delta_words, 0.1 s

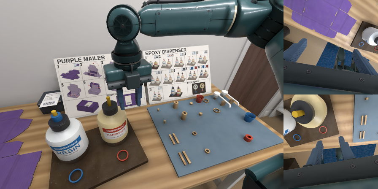R -34 245 289, 0 100 0, 93 0 36, 39. L -542 64 133, 0 100 0, 88 0 47, 110. Base. Head -19 36. Camera 487, 0 59 80, 100 0 0

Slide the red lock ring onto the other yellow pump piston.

R right 50 down 17 away 4 cw 2 tipright 1 L right 0 tipaway 0 E501500
